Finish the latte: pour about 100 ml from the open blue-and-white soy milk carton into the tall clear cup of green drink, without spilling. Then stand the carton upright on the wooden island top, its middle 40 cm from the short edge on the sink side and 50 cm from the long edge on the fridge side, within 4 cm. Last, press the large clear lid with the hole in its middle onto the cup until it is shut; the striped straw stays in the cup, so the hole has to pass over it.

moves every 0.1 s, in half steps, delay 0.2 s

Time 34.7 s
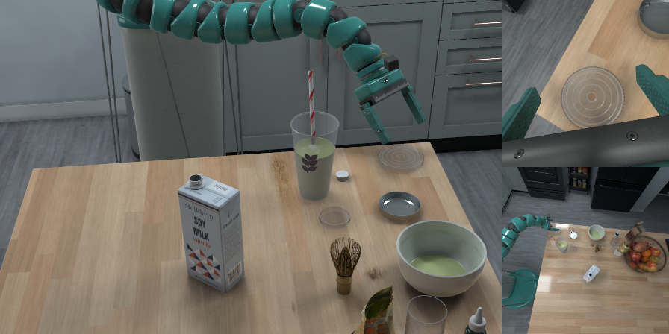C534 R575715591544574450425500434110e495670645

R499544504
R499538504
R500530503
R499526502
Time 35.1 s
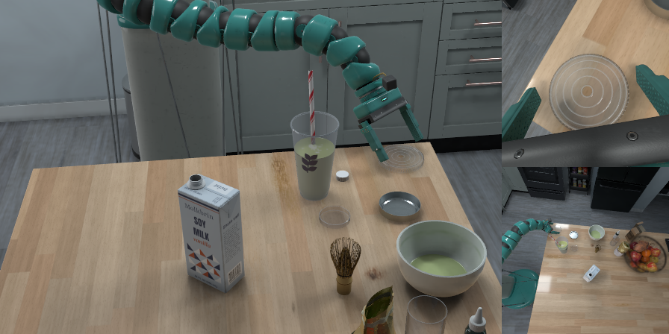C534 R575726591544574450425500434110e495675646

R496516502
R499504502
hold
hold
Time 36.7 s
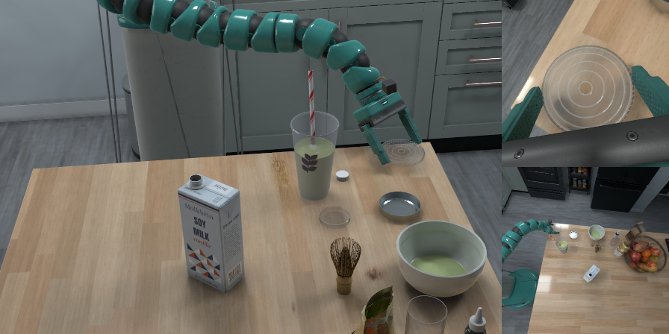C534 R575726591544574450425500434101e495675645

R499484502e503498502
hold
hold
hold
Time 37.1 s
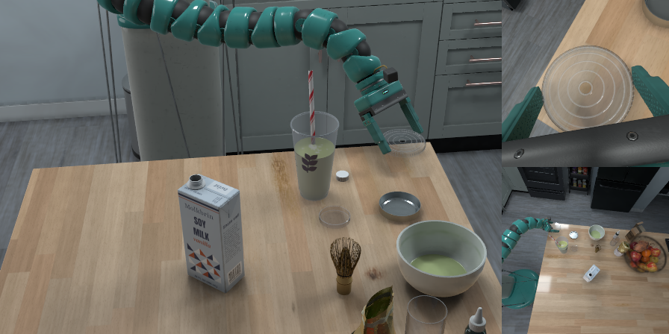C534 R575721591544575450425500434101e495673646

hold
R492476501500504500500
R486450499500510500500
R478424495498518499500
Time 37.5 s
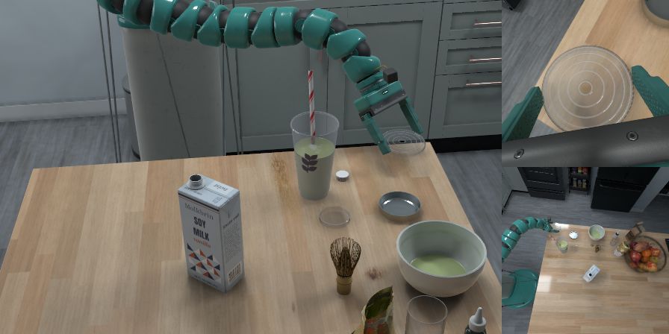C534 R574721591544575450425500434101e495673646

R473408496500522500500
R469398493500524500500
R468392492500524500500
R468392492499526502500
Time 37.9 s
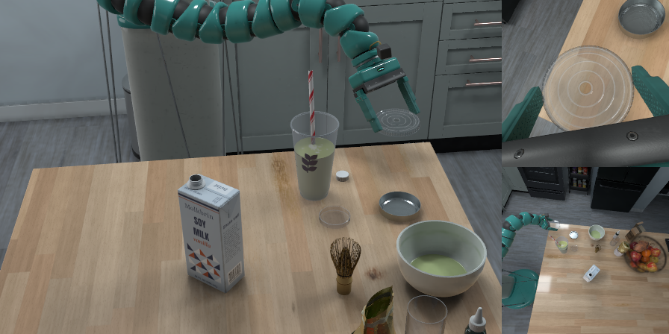C534 R570704590538574445417501444101e496669648

R467390494500526503500
R462392493502528501500
R452394490500530500500e515426510
R438410488499532502500
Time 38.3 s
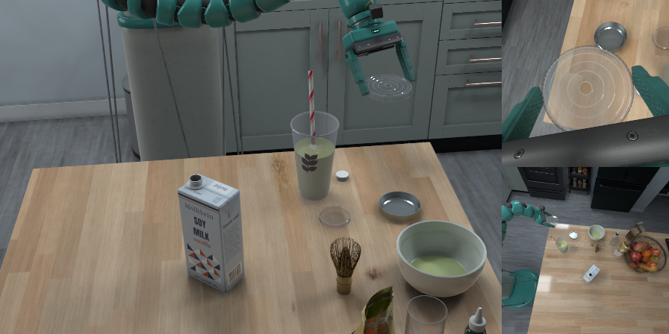C534 R563682589527575439408500460101e498655650

R426424487499534502500
R411450483502534501500
R401472480500534500500
R403490481499532502500
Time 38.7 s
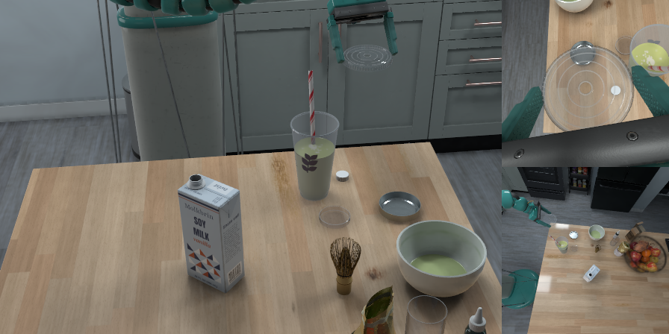C534 R550665586513574434402501481101e500643652

R413502484500528503500
R436506487500520503500
R455508492500512503500
R464508494499508502500
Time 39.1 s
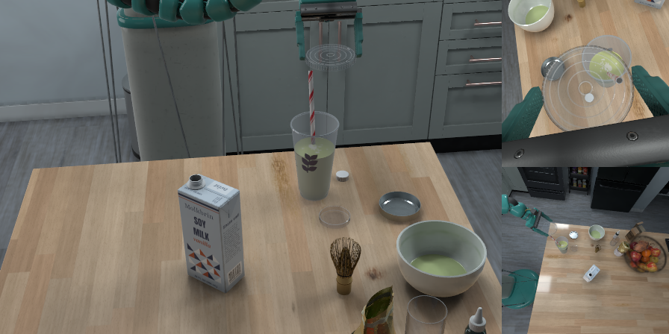C534 R531663582500575433400501502101e497647652

R465512495
R468514495
R478512498e483510496
Re491500495
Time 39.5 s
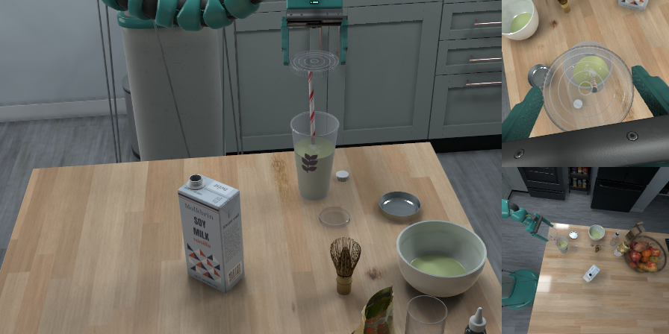C534 R524666580496574433400500506101e495651651

hold
hold
hold
R499498502
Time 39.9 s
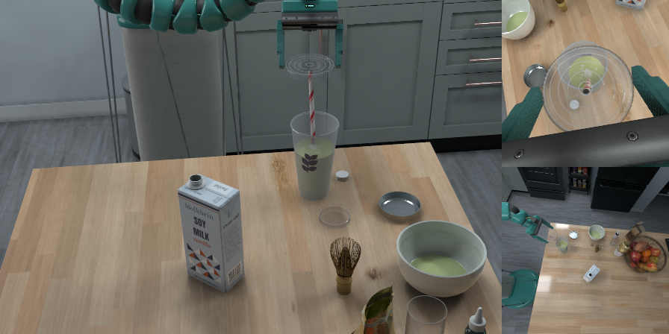C534 R522667580496574433400500506101e492652651

R499502502e481488492
R502510504e481494495
R500516503e490506497
R500518503501500498500
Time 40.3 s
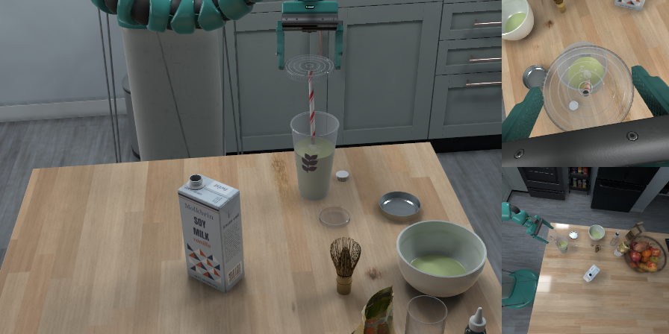C534 R522667579495574433400499507101e491651650

R500518500
R500518497
R498514496
R500506500
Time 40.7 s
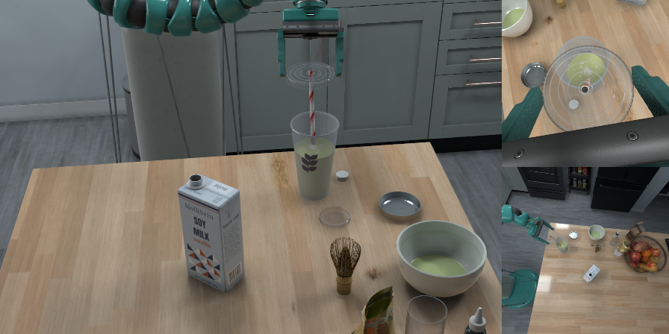C534 R522672579496575433400500507101e490653650

hold
hold
hold
R498510486
